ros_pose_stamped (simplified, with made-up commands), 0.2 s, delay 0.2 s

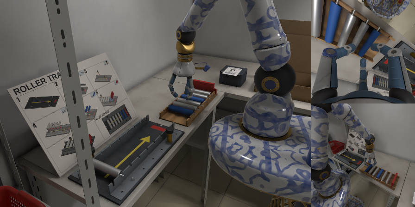R 366 -191 94, 0 1 -100, 25 97 1, 43, tips 0 -30 146, 26 15 147, -26 15 146. Base. Camera 186 778 562, 26 -85 -46, -96 -29 -2
pose: {position: {x: 0.3657, y: -0.1915, z: 0.0937}, orientation: {x: 0.124, y: 0.992, z: 0.005, w: 0.001}}
gripper: {position: 0.0433}
thumb: {thumb_x: 0.0000, thumb_y: -0.0296, thumb_z: 0.1465}
index: {index_x: 0.0258, index_y: 0.0149, index_z: 0.1468}
middle: {middle_x: -0.0256, middle_y: 0.0149, middle_z: 0.1464}
base: {forward: 0.0000, left: 0.0000, turn_left: 0.000}

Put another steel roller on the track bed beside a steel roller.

pose: {position: {x: 0.3610, y: -0.2076, z: 0.0680}, orientation: {x: 0.124, y: 0.992, z: 0.001, w: -0.001}}
gripper: {position: 0.0432}
thumb: {thumb_x: 0.0000, thumb_y: -0.0301, thumb_z: 0.1465}
index: {index_x: 0.0263, index_y: 0.0153, index_z: 0.1463}
middle: {middle_x: -0.0255, middle_y: 0.0149, middle_z: 0.1465}
base: {forward: -0.0001, left: -0.0001, turn_left: -0.001}
